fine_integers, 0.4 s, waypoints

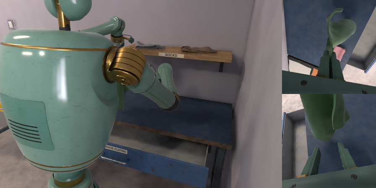R 566 -74 943, 3 75 -67, 100 -4 0, 39. L 566 76 1115, 23 14 -96, -97 -3 -24, 3. Base. Camera -543 -535 1390, 86 35 -36, 38 -92 2
56558,-7369,94275,-17615,-16943,-7926,3894,56608,7593,111469,-20784,19813,-996,315,0,0,0

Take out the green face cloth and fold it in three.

56059,-13193,94530,-16251,-15543,-9309,3894,56606,7579,111463,-20777,19819,-1000,394,-1,0,0
